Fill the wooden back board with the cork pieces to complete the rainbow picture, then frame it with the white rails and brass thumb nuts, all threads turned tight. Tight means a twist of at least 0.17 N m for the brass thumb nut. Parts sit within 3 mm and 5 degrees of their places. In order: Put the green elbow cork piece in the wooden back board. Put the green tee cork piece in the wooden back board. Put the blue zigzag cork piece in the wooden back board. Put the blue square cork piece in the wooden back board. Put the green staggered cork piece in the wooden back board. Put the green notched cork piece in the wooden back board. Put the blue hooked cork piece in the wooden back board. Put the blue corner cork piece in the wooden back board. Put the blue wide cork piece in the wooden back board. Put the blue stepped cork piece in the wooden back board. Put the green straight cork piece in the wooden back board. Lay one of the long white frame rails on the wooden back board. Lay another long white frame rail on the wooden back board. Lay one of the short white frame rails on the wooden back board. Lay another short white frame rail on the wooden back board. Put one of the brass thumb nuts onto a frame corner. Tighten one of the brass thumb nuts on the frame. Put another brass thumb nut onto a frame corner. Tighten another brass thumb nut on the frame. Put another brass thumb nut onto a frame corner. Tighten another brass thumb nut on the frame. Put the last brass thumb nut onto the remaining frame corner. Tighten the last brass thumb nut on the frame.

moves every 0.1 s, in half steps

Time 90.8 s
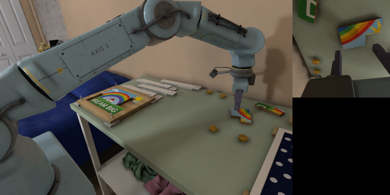C525 R577575387500600500457500410065e505500357

R501522498
R500530500
R500526500
R500522500
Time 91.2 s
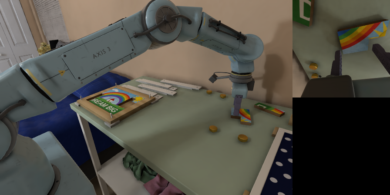C525 R577580386500600500457500410065e506503357

R500516500
R500510500
R500504500500500500488
R500502500
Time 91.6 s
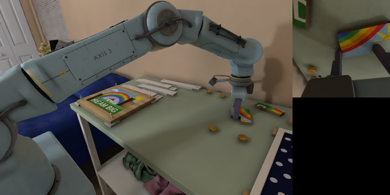C525 R577583386500600500456500410065e506504357

hold
hold
hold
R500500500501500498492
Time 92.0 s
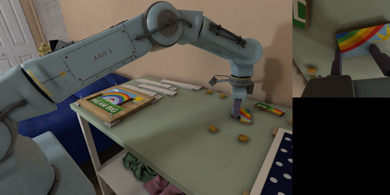C525 R577583386500600500456500410058e506504357

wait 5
R501502498
hold
hold
R500484500500498500500
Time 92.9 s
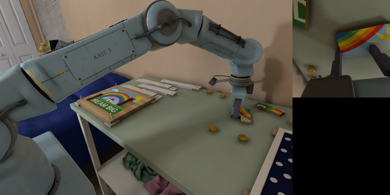C525 R577583386500600500456500410058e506503357

R496462499500494500500
R480440504500480500500
R458434506500466500500
R429444509500452500500
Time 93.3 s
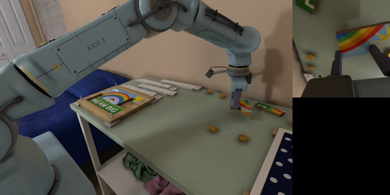C525 R573572387500600500470500405058e502493357

R407460512499440502500
R390476517499430502500
R384490517500420500500
R382496516500412500500
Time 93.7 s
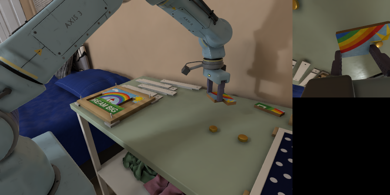C525 R554566390500600500514500401058e489472355

R385498515497410501500
R388500516497412501500
R390500517500412500500
R395500514500412500500
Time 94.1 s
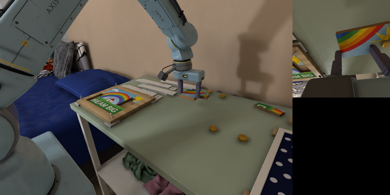C525 R528566393500600500574500433058e479461351

R395500514499412502500
R393502516499412502500
R387502516500410500500
R384500517500414500500
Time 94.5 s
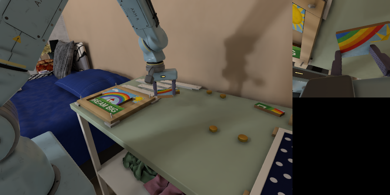C525 R501566397500600500600500503058e471454349

R380500517500414500500
R385504515499424502500
R391508515499436502500
R415522513502452501500
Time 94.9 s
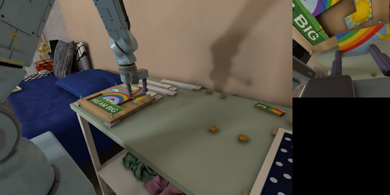C525 R476567400500600500581500558058e463451351

R442538507502464501500
R471544503499480502500
R490538503500492500500
R499522502
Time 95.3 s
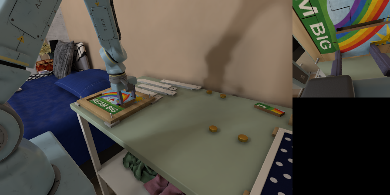C525 R467574401500600500570500572058e463454357

R500508500500500500500
hold
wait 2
R500502500
R500506500
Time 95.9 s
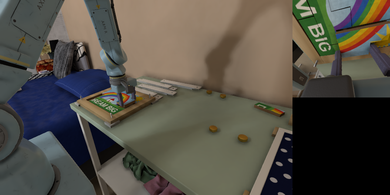C525 R467576401500600501569500572058e463455358

R500508500
R500510500
R500510500
R500510500
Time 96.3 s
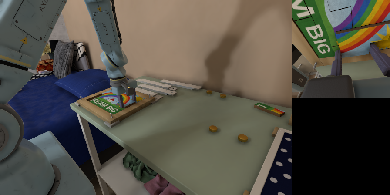C525 R467578401500600500569500572058e464456360

R500508500
hold
hold
R500500500500500500508
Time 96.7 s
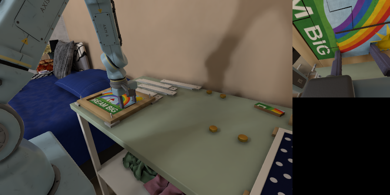C525 R467579401500600501569500572058e464457360

hold
R500500500500500500510
hold
hold
